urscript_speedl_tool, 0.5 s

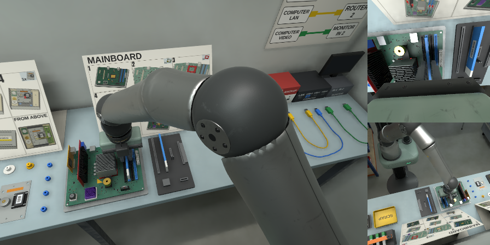R -144 620 352, 0 100 0, 97 0 25, 14. Base. Camera 668, 5 78 63, 100 -6 0

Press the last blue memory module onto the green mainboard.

speedl(in_tool([-0.001, 0.000, -0.049, 0.00, 0.00, 0.00]), a=5)
rq_move(223)
set_base([0.000, 0.000, 0.000])
